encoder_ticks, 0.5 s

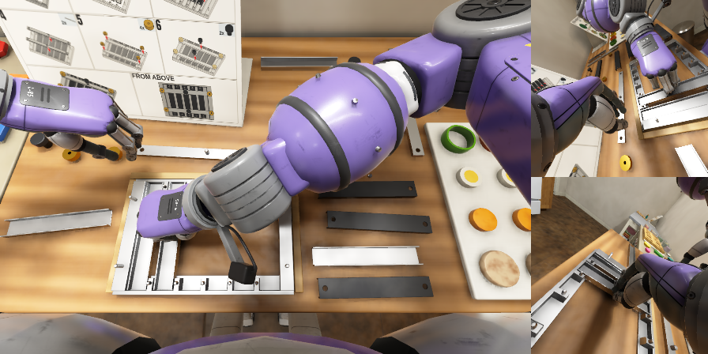R joints 96 12 -110 133 31 -50 47, 193 147 24, 0 14 -99, -1 99 14, 0, tips 15 41 123, 24 52 125, 6 52 125, -10 43 56. L joints 96 94 -85 136 106 -50 -42, 305 228 97, 0 0 -100, -27 96 0, 12, tips 15 -33 125, 23 -60 126, 6 -60 125, -10 -40 66. Torso joints 456. Base. Head 0 69. Camera 131 0 435, 36 0 -93, 0 -100 0
3142,2188,798,3559,2398,1480,2579,0,15,41,123,24,52,125,6,52,125,-10,43,56,3140,3120,1079,3600,3256,1476,1568,12,15,-33,125,23,-60,126,6,-60,125,-10,-40,66,456,0,0,2048,2047,2831

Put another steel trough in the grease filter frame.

3137,2188,795,3556,2393,1482,2578,0,18,68,110,20,37,118,5,38,117,-10,42,57,3140,3119,1079,3600,3256,1476,1568,12,15,-33,125,23,-60,126,6,-60,125,-10,-41,66,456,0,0,2048,2047,2830
